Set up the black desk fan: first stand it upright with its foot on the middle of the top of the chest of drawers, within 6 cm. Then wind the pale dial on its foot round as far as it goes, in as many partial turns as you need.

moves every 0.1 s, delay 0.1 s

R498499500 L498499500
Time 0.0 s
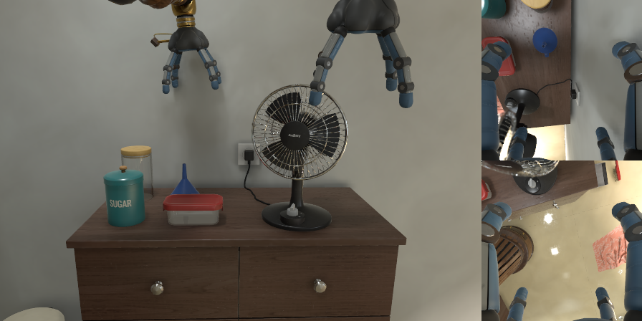C513 R558499428504599515552511415195t500390679i609500679m500609679r391500679e516453323 L461499553509599509430500572196t500610679i610500679m500390679r390500679e436443445

R499497507501500502500t500506500i494500500m500494500r506500500
R501495517501501505500t500512500i489500500m500489500r511500500
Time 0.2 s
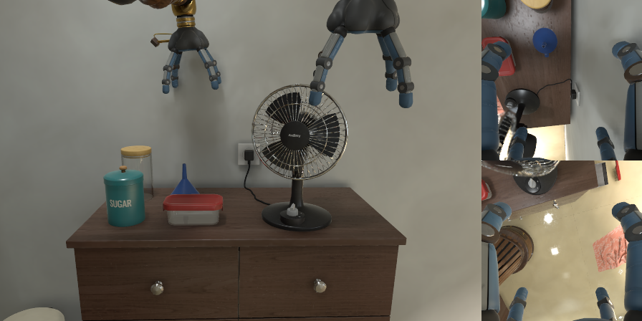C513 R558499429503599515552511415195t500391679i609500679m500609679r391500679e516453324 L461499553509599509430500572196t500610679i610500679m500390679r390500679e436443445

R502493529502501509500t500511500i489500500m500489500r511500500
R504492539503501513500t500509500i490500500m500490500r510500500
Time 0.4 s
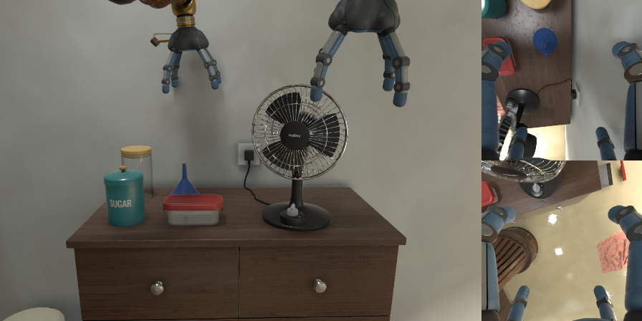C513 R559498433498599516551515415182t500399679i601500679m500601679r399500679e518452327 L461498553509599509430500572196t500610679i610500679m500390679r390500679e436443445

R505491545504502514500t500506500i496500500m500496500r504500500e513485548
R504490547504502514500i496500500m500496500r504500500e512481550
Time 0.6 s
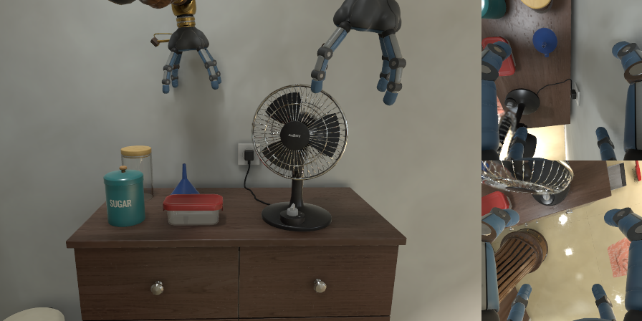C513 R560496443487597519548523415172t500404679i596500679m500596679r404500679e521450337 L461499553509599509430500572196t500610679i610500679m500390679r390500679e436443445

R504489547504502515500t500501501i489500501m500489501r511500501e508481554
R504490546505502515500t500496500i499500500m500499500r501500500e505480557
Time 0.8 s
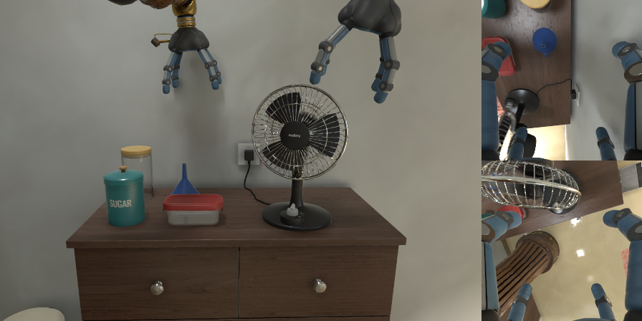C513 R561494454476595521543530415168t500407679i594500679m500594679r406500679e523446347 L461499553509599509430500572196t500610679i610500679m500390679r390500679e436443445

R504491543505502513500t500499500i497500500m500497500r503500500
R503492538504502511500t500501499i504500499m500504499r496500499
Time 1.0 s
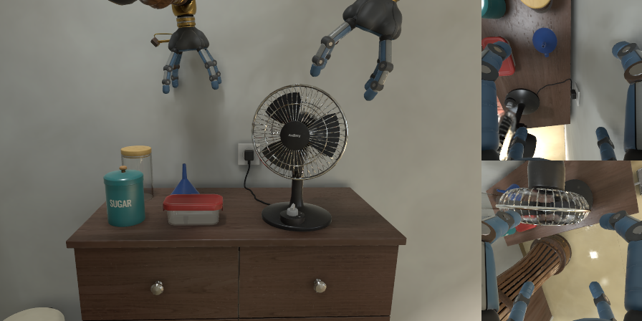C513 R562492464465590525538538416166t500405680i590500680m500590680r410500680e525442359 L461499553509599509430500572196t500610679i610500679m500390679r390500679e436443444

R502493533503502510500
R502494526503502507500
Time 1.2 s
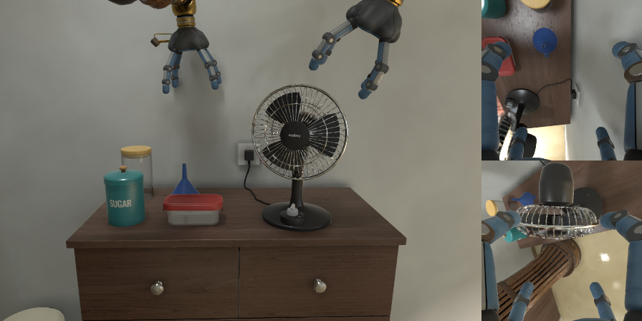C513 R563491473457586527533543416165t500406679i591500679m500591679r409500679e525437371 L461499553509599509430500572196t500610679i610500679m500390679r390500679e436443444

R500496517502502504500i502500500m500502500
R499497507501501502500r499500500
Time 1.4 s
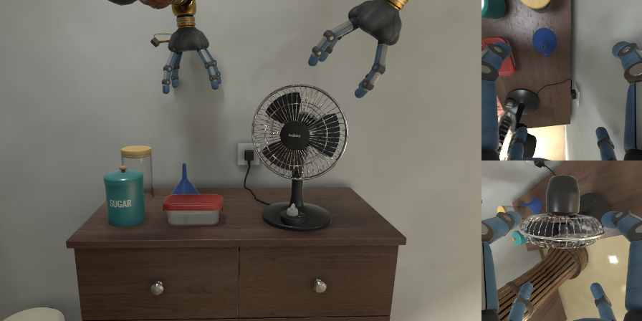C513 R564490478452583530530547417166t500407679i592500679m500592679r408500679e524433380 L461499553509599509430500572196t500610679i610500679m500390679r390500679e436443444

hold
hold
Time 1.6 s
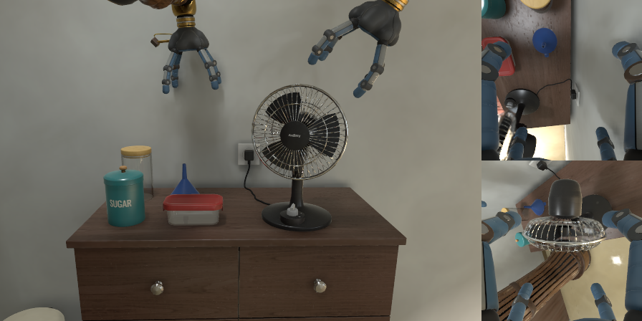C513 R564489480451582530529548417167t500407679i594500679m500594679r407500679e523431384 L461499553509599509430500572196t500610679i610500679m500390679r390500679e436443444

hold
hold
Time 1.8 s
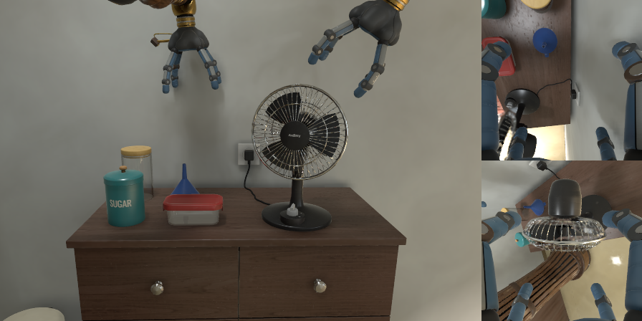C513 R564489479451582530529548417167t500407679i594500679m500594679r407500679e523431383 L461499553509599509430500572196t500610679i610500679m500390679r390500679e436443444

R497499500
R495498500 L498500500
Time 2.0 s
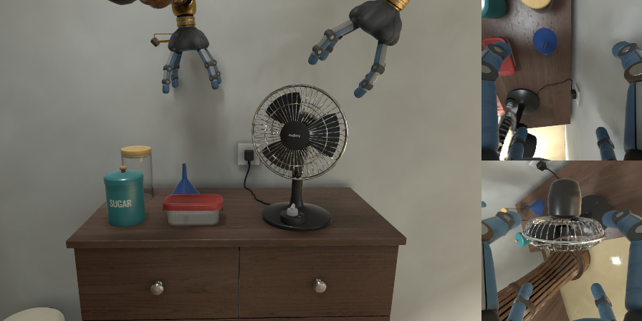C513 R564489479451582530529548417167t500407679i594500679m500594679r407500679e523431383 L461499553509599509430500572196t500610679i610500679m500390679r390500679e436443444

hold
R496498499
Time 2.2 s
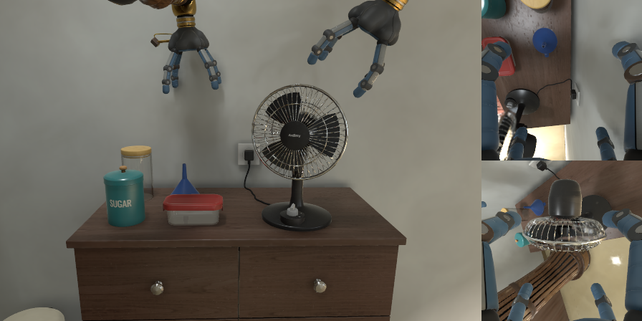C513 R564489480452582530529548417167t500407679i594500679m500594679r407500679e523432383 L461499553509599509430500572196t500610679i610500679m500390679r390500679e436443444

R496498499
hold
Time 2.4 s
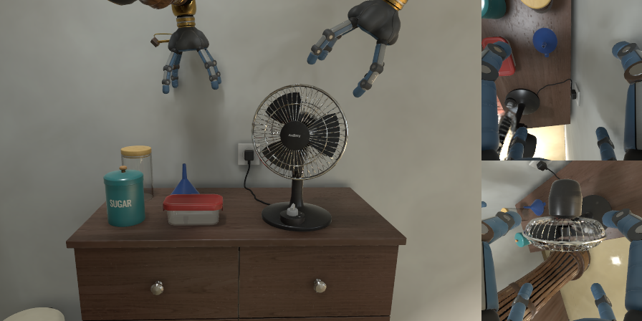C513 R563489480452582530529548417167t500407679i594500679m500594679r407500679e523432383 L461499553509599509430500572196t500610679i610500679m500390679r390500679e436443444

hold
R494508501t500501500r501500500
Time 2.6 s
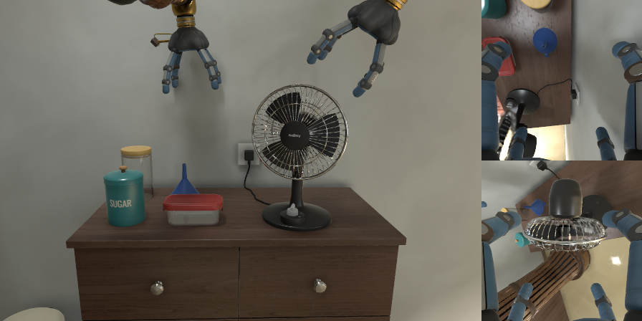C513 R563489479452582530529548417167t500407679i594500679m500594679r407500679e523432382 L461499553509599509430500572196t500610679i610500679m500390679r390500679e436443444

R490518502500501500500t500505501i494500501m500494501r506500501
R486527504t500502500i498500500m500498500r502500500
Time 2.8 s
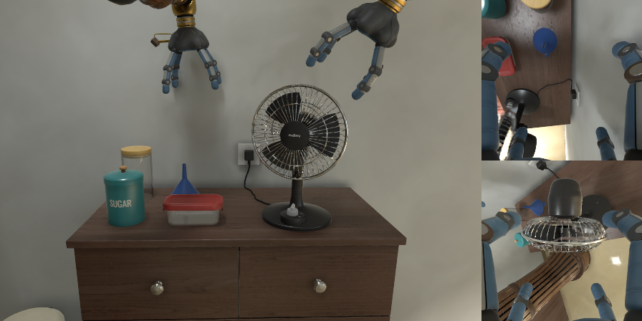C513 R562492480452582530529548417167t500407679i594500679m500594679r407500679e523433383 L461499553509599509430500572196t500610679i610500679m500390679r390500679e436443444

R484531505t500503501i496500501m500496501r504500501
R481532506500501499500t500506500i491500501m500491501r510500501e492514505
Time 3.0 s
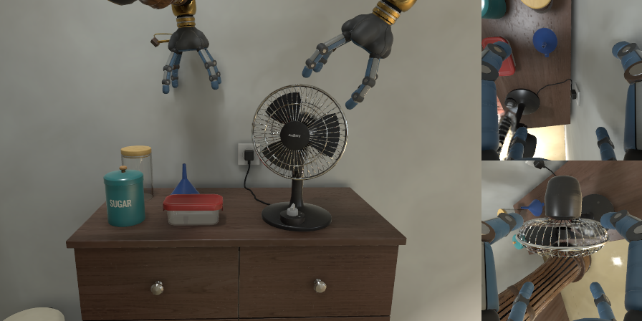C513 R560499481451582531528548417161t500410679i591500679m500591679r410500679e522437382 L461499553509599509430500572196t500610679i610500679m500390679r390500679e436443444

R481529507t500499500i499500500m500499500r501500500e493513505
R482527507501501500500t500497499i503500499m500503499r496500499e491512509
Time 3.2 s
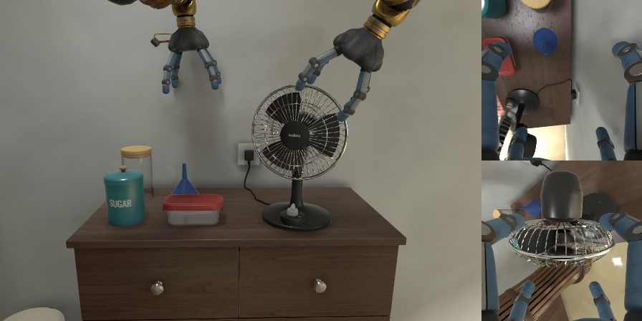C513 R556506483452582531527547416154t500413680i586500680m500586680r415500680e520441382 L461499553509599509430500572196t500610679i610500679m500390679r390500679e436443444

R481526508t500499500i502500499m500502499r499500499e490511511
R484520507t500504499i498500499m500498499r503500499
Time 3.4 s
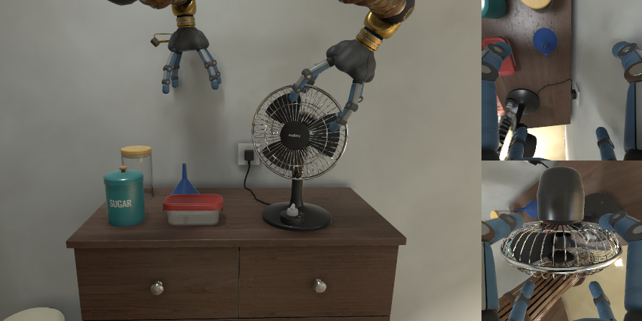C513 R552512485452582531527548416160t500410679i589500680m500589680r412500679e518445382 L461499553509599509430500572196t500610679i610500679m500390679r390500679e436443444

R488514505t500506500r504500500
R493507502t500506500i496500500m500496500r504500500
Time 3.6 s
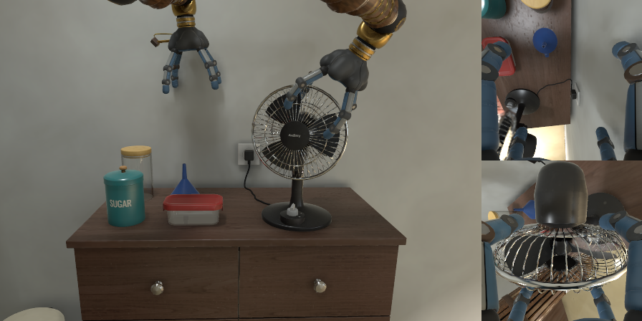C513 R550517486452582532527548416155t500413679i587500679m500587679r414500679e517447383 L461499553509599509430500572196t500610679i610500679m500390679r390500679e436443444

R496501499t500500501i499500500m500499500r501500500
Rt500506501i489500501m500489501r511500501
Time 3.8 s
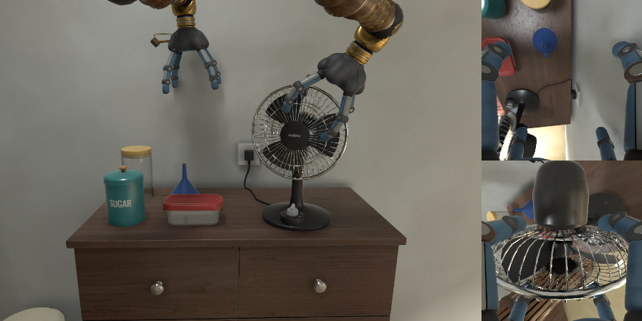C513 R549518487452582532527548417150t500416679i586500679m500585679r416500679e516448383 L461499553509599509430500572196t500610679i610500679m500390679r390500679e436443444

Rt500499500i498500500m500498500r502500500
Rt500504499i494500500m500494500r506500500
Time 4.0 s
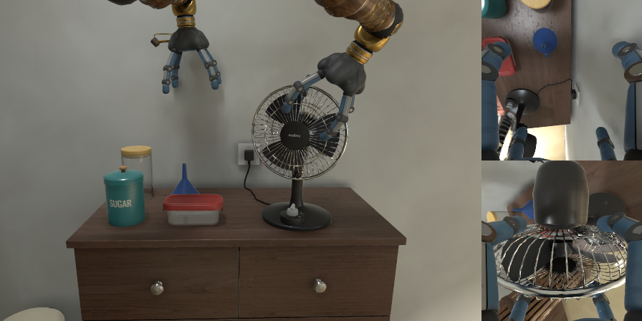C513 R549518486452582532527548417144t500418680i581500679m500581679r420500679e516449383 L461499553509599509430500572196t500610679i610500679m500390679r390500679e436443444

Rt500508499i492500499m500492499r508500499
Rt500510500i489500500m500489500r511500500
